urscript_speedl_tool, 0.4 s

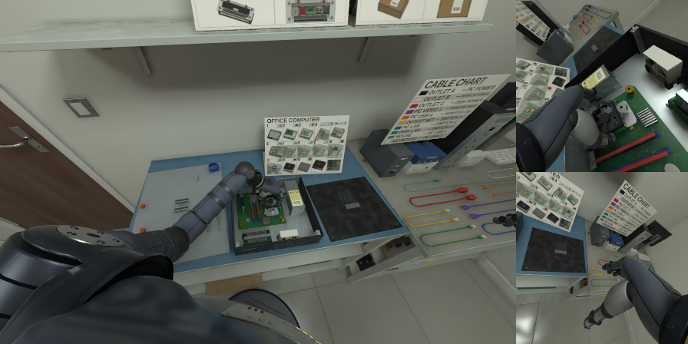R 513 353 107, 0 100 0, 37 0 93, 96, tips 15 -12 123, 21 106 124, 4 106 125, -13 107 122, -28 104 102. L 56 660 399, -1 100 1, -99 -1 -15, 63, tips 15 -8 124, 24 -86 126, 7 -86 125, -10 -43 57, -22 -41 51. Base. Camera 727, 0 76 65, 100 0 0

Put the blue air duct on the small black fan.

speedl(in_tool([0.000, 0.000, 0.000, 0.00, 0.00, 0.00]), a=5) # right
rq_move(0) # right
set_thumb([0.000, 0.000, 0.000]) # right
set_index([0.000, 0.000, 0.000]) # right
set_middle([0.000, 0.000, 0.000]) # right
set_ring([0.000, 0.000, 0.000]) # right
set_little([0.000, 0.000, 0.000]) # right
speedl(in_tool([-0.059, 0.055, -0.098, 0.00, 0.01, -0.33]), a=5) # left
rq_move(76) # left
set_thumb([0.000, 0.000, 0.000]) # left
set_index([0.000, 0.000, 0.000]) # left
set_middle([0.000, 0.005, 0.000]) # left
set_ring([0.000, 0.004, 0.014]) # left
set_little([0.002, 0.003, 0.013]) # left
set_base([0.000, 0.000, 0.000])
